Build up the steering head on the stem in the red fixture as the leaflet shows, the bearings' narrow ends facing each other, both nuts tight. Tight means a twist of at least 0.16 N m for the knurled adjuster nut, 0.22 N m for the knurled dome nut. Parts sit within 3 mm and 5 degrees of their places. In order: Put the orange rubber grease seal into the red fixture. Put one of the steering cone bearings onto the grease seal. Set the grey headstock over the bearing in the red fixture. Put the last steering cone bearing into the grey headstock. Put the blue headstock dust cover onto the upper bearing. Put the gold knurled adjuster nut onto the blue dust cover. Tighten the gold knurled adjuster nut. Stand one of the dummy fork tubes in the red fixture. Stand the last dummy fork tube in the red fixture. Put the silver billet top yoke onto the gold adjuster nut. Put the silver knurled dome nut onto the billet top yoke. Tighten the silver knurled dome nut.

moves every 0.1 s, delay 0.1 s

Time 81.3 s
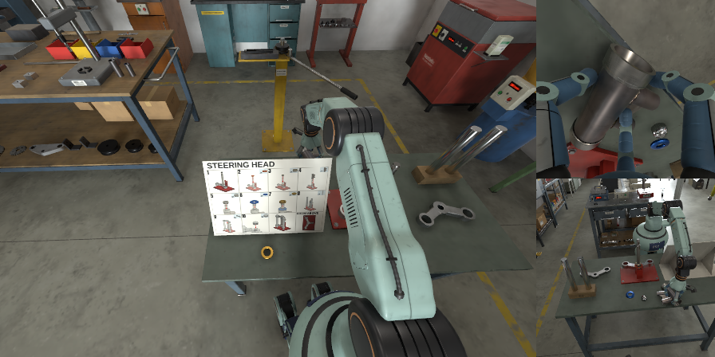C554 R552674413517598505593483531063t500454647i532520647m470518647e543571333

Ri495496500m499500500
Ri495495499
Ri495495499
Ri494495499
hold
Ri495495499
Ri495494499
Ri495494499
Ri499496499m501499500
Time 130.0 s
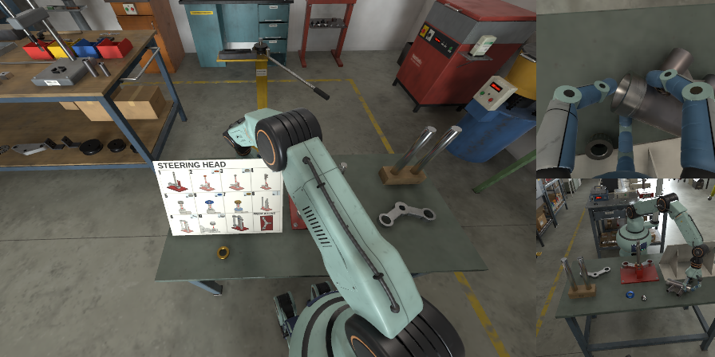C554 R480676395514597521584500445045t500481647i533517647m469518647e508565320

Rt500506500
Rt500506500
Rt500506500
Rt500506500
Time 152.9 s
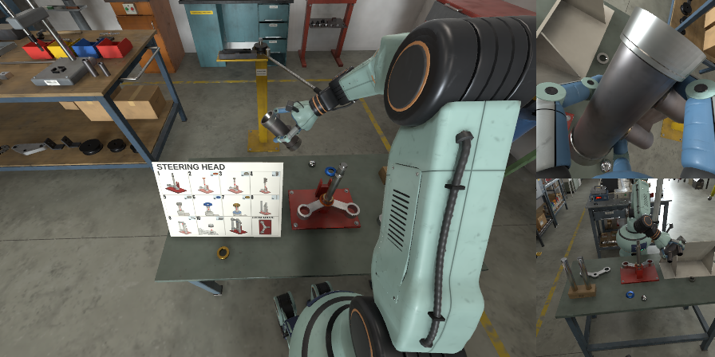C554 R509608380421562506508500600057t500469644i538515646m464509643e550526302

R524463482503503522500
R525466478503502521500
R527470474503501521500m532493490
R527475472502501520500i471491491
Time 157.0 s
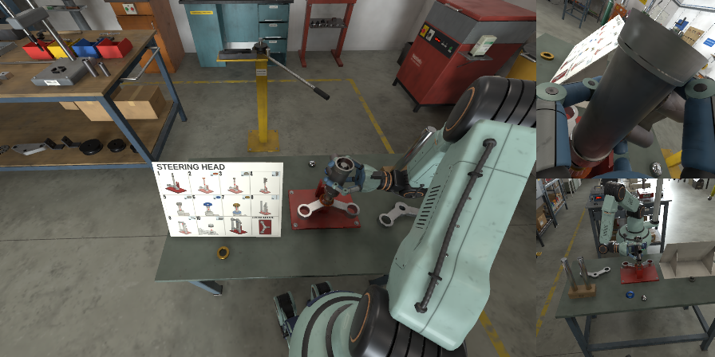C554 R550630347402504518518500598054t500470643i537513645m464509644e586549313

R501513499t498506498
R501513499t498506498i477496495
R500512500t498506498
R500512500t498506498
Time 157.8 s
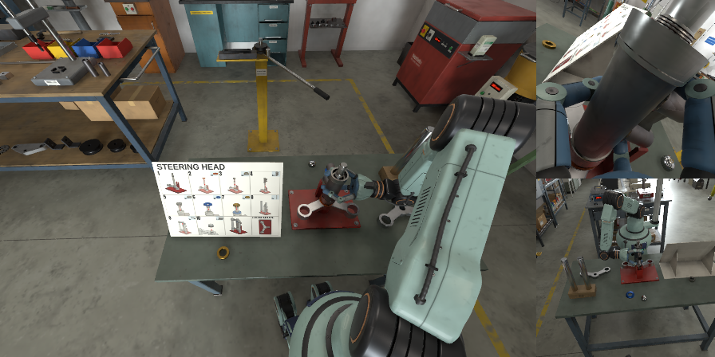C554 R550641346402504518518500598054t500470643i537513645m464509644e589557317

Rt498505498
Rt498505499
Rt498505499
Rt498505499
Rt498506498
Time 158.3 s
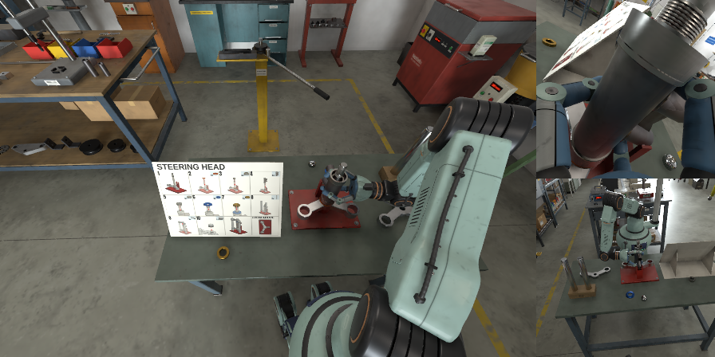C554 R550643347402504518518500598055t500470643i537513645m464509644e589558317

R501501500501501499500t498506498
R501504500t498506498
R500505499t498505499
R501504499500500499500t498505499
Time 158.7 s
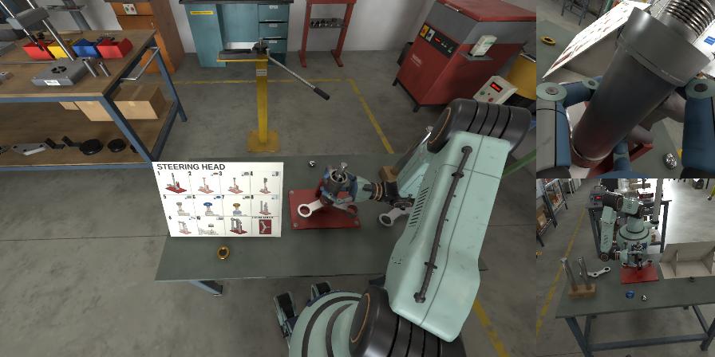C554 R550644347402504518518499598054t500471643i538514645m465509643e590559318

R500498500t498505499m531496491
Rt498505498i472495494
Rt498505498
Rt498505498
Rt498504499
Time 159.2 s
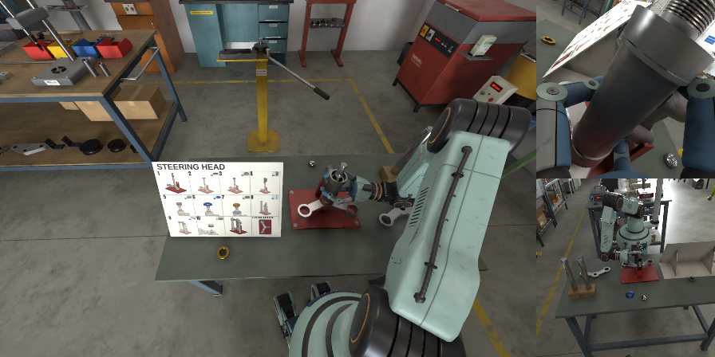C554 R550644347402504518518499598054t500471643i538515644m466509643e590559318

Rt498504499
R501499499500500500500t499502499i486496498m517496496
Rt500500499i498500500m502499500
Rt500498500i501501500m499501500
Rt500497500i503502500m499502500
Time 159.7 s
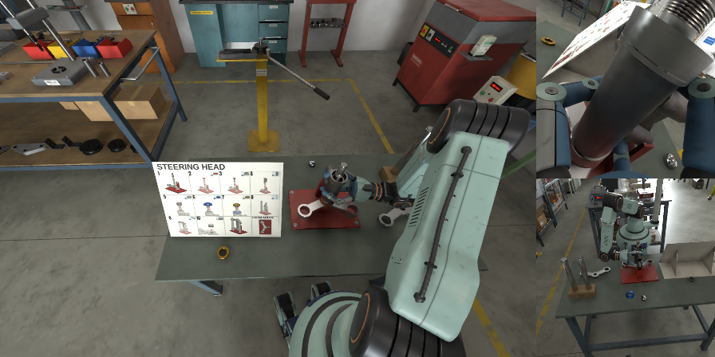C554 R550644347402504518518499598058t500470643i540515645m463510644e590559318

Rt500488502i506506501m495507501
R501501500t500474503i518515501m482515502
R501501500t500469503i524520501m472522501
Rt500476501i514513500m473523498
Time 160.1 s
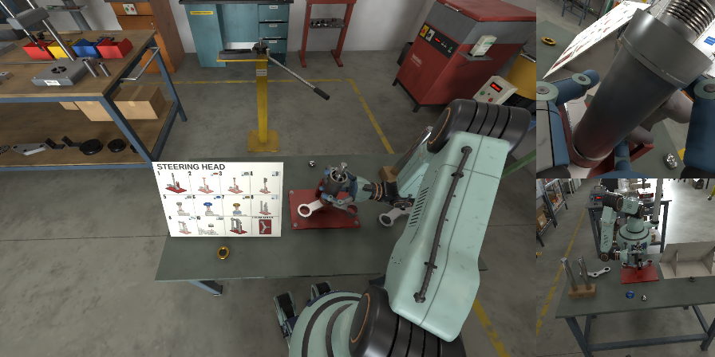C554 R550644347402504518518499598088t500452646i551524646m452519646e590559318

Ri503505500m492512499
Rm502503500
Rm505502500
Rm506503501
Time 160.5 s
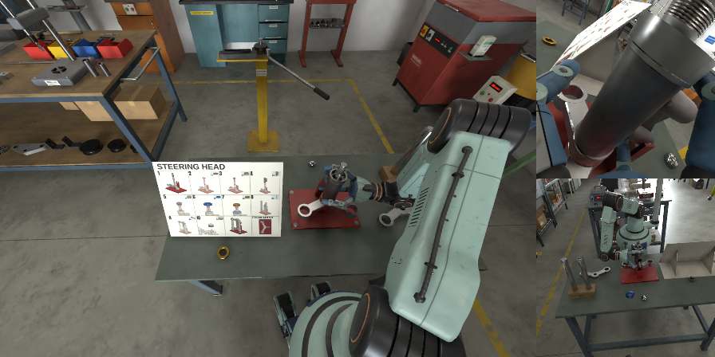C553 R550644346402504518518500598120t500434646i559533646m438531646e590559318

hold
Rm505505501
hold
Rm503506500
Rm503506500
Rm502507500
R500500501
hold
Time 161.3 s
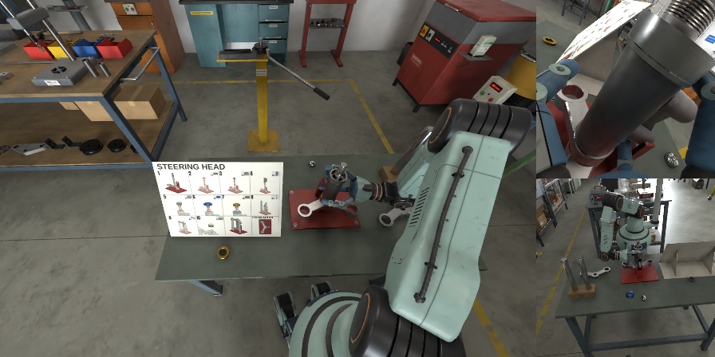C553 R550644346402505518518500598117t500434646i559533646m443532647e590559318

Rm502507499
Rm501508499
hold
R500500501
Rm501508499
R500499500m500508499
Rm500509499
Rm500508499
R501500500
R502500500
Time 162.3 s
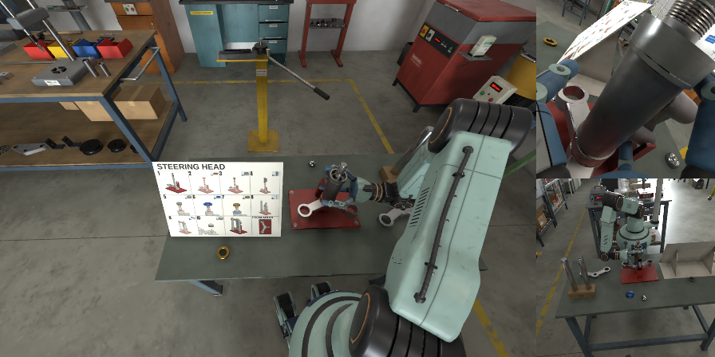C553 R550644346402504518518500598118t500434646i559533646m443534647e590559318

R502500500
R503499500
R504499500m499505499
R504499500
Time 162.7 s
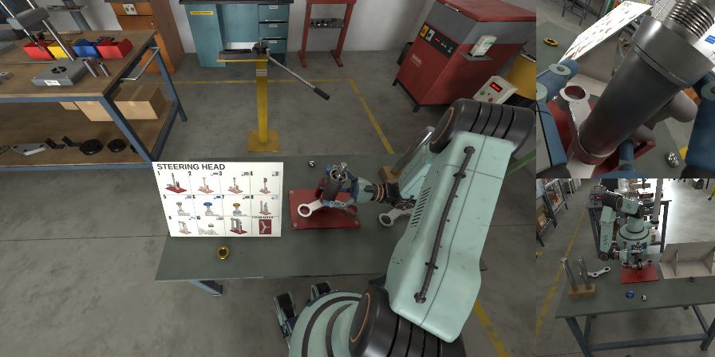C553 R551643345402504518518500598118t500434646i559533646m443536647e591558317

R505500499m498504499
R506500499m498503499
R507500499m498502499
R508499499
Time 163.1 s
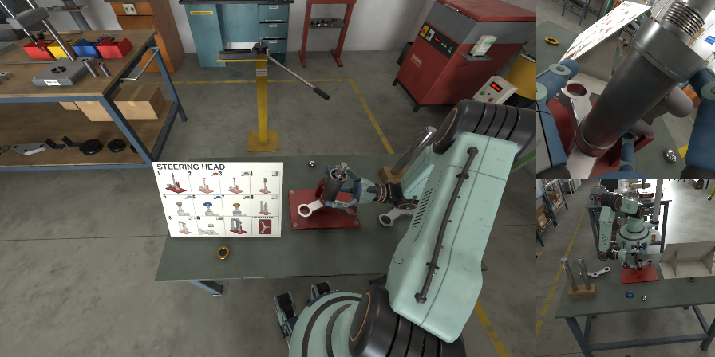C554 R554643345402504518518499598120t500434646i559533646m441539646e592559316

R510499498m501499500
R512499498m501497501
R514499498m501496501
R515499497m501496501
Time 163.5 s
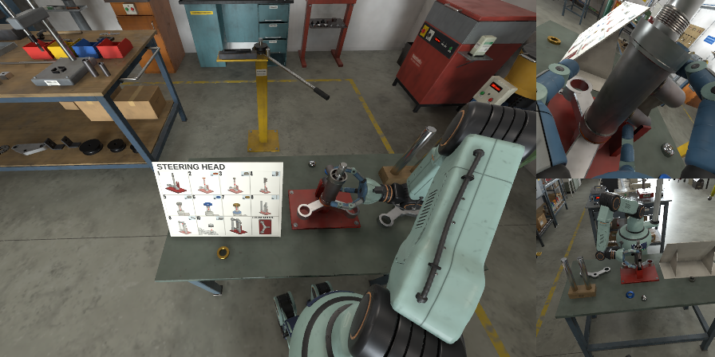C554 R558643344402504518518499598120t500434646i558534646m441537646e594559315

R516499497
R516499498
R513499498m500499500
hold
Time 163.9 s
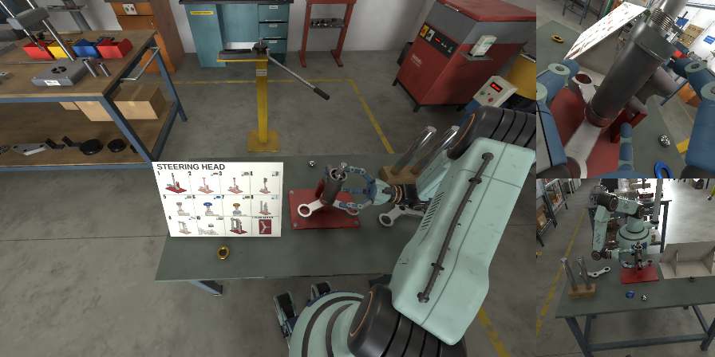C554 R565643343402504518518499598118t500434646i559533646m442534646e599560313

R501499500
hold
hold
R500487500
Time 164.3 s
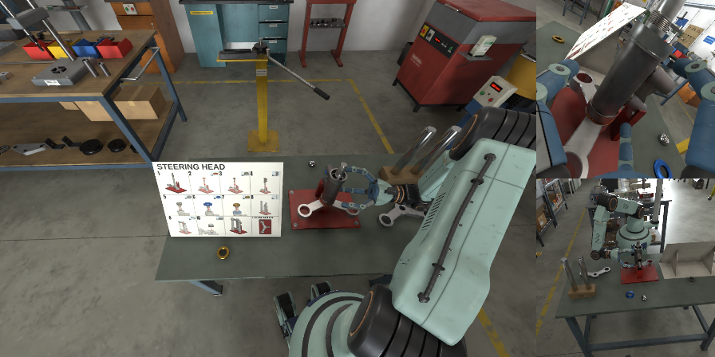C554 R566642343402504518518499598118t500434646i559533646m442534646e599560313

R500473500
R500461500
R500453500
R500449500
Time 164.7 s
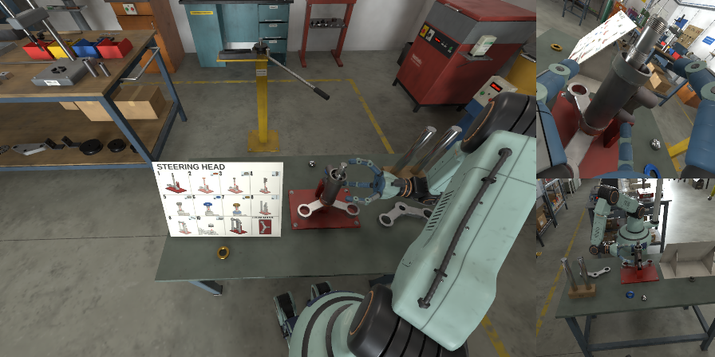C554 R566629343402505519519499598118t500434646i558533646m442534646e596551309

R500449501t500506500i494497500m505497500
R498453505498499498500t500512500i489494500m511494500
R494456512495499495500i489494500m511494500
R487466524493500492500t500507500i489494500m511494500
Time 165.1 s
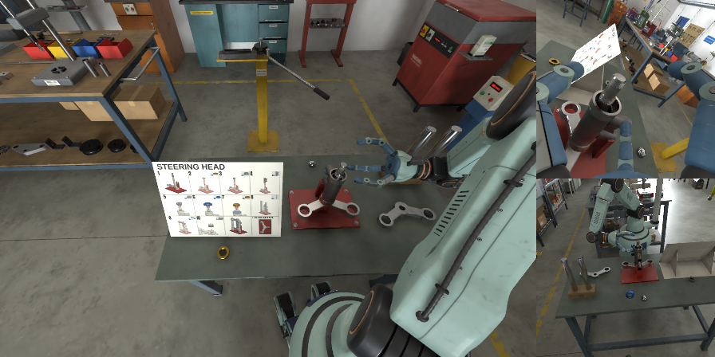C553 R565608344402508518518501598102t500442646i551530646m449530646e587535301

R481477536491500490500t500504500i489494500m511494500
R474492545489501487500t500503500i489494500m511494500
R466503549487502485500t500506500i490494500m510494500
R461512546486503483500t500508500i495497500m505497500
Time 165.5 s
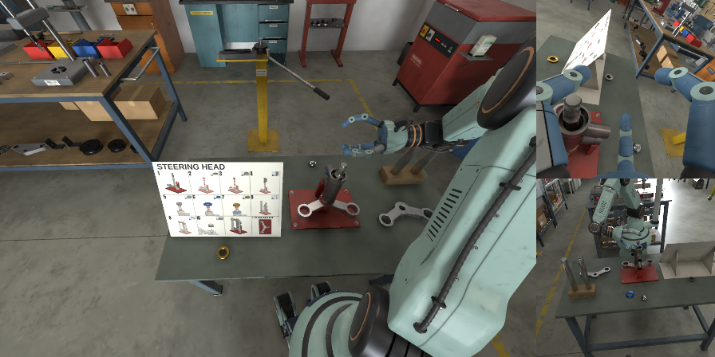C554 R554601363406531515520515597077t500448646i538522647m463522646e573528299

R459519541485504481500t500512500i496497500m504497500
R456524536484506479500t500512500i496498500m504498500
R454527532484507478500t500507499i489493497m511493497
R451530526485507477500t500503500i498499500m502499500
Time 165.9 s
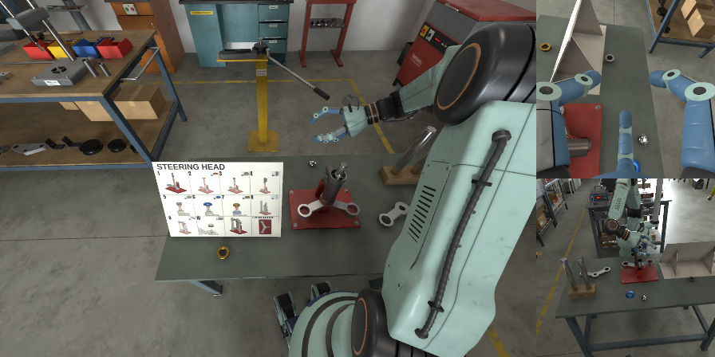C553 R535612379420560509533530589058t500462646i532518646m469518646e561528304

R450532521486508477500t500510498i488493497m512493497
R449534515486509477500t500501501i503502502m496502502
R448536511487510476500i504502501m496502501
R448536506488510476500
